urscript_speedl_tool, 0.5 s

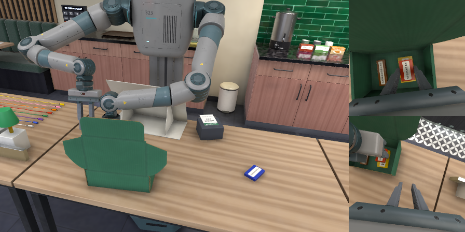R -366 573 909, -2 97 -25, -100 -1 4, 32. L -229 660 777, 0 98 -21, -100 1 5, 47. Base. Camera 724, 2 48 87, 100 -4 0

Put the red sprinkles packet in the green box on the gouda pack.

speedl(in_tool([0.000, 0.001, 0.000, 0.00, 0.00, 0.00]), a=5) # right
rq_move(191) # right
speedl(in_tool([-0.005, 0.000, 0.024, 0.00, 0.00, 0.00]), a=5) # left
rq_move(164) # left
set_base([0.000, 0.000, 0.000])
